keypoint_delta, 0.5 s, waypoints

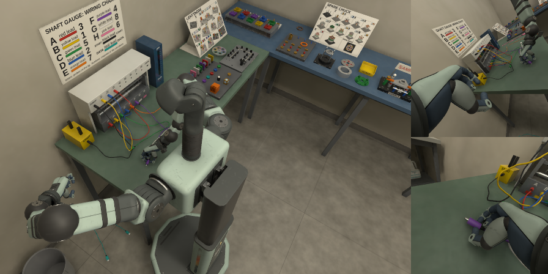R -204 1246 785, -13 85 -51, -97 1 26, 5, tips 14 26 91, 16 50 92, 5 36 63, -8 34 56. L -436 1004 503, 21 91 36, 15 34 -93, 14, tips 14 -21 90, 14 -58 91, 6 -37 62, -8 -34 55. Base. Camera 2106, 7 79 62, 100 -8 0

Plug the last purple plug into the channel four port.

R499475500496499502505499499t501511495i502490495m500500495r500500496 L500500500499499504500502496t500500500i500499500m500501500r500500500 B500500500
